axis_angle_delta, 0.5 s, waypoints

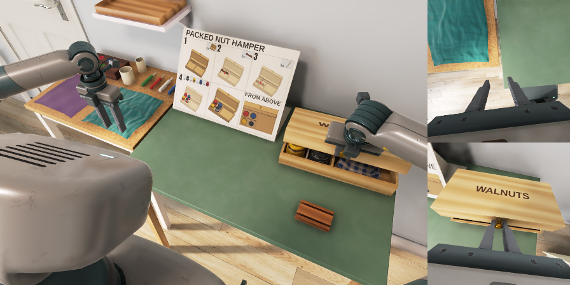R 635 -322 915, 44 -4 -90, -8 -100 0, 21. L 534 403 920, 0 0 -100, -8 -100 0, 52. Base. Camera 28 -169 1569, 61 26 -75, 33 -94 -5

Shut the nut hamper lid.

right position: -1.6 0.1 -5.1; rotation: -0.07 0.99 -0.14 0.8; gripper: 0.0
left position: 0.1 0.0 -0.1
base: 0.0 0.0 0.0
